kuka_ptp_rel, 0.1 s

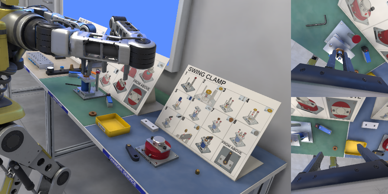R joints 88 69 -79 128 95 -97 59, 340 -261 196, 0 0 -100, 0 -100 0, 108. L joints 88 9 -94 91 -92 85 -87, 405 -30 121, 0 0 -100, 19 -98 0, 21. Torso joints 362. Base. Camera -507 -931 567, 79 47 -40, 55 -83 12

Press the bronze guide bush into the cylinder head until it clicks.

R: PTP_REL {A1 0.00, A2 0.03, A3 0.00, A4 0.08, A5 -0.01, A6 0.01, A7 0.05}
L: PTP_REL {A1 0.23, A2 0.07, A3 0.20, A4 0.17, A5 0.20, A6 0.22, A7 0.08}
L: GRIP(20.7)
